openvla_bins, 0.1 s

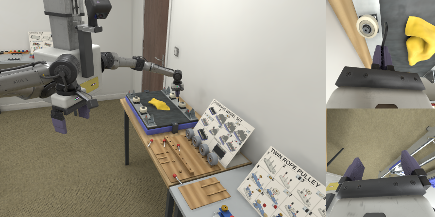R -288 40 725, -7 89 46, -38 40 -83, 94. L 118 -114 1882, 1 87 49, -99 6 -9, 4. Base. Camera 932, 7 -88 -46

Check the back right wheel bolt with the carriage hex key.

128 128 128 128 128 128 255 133 129 130 127 112 124 0 128 128 128
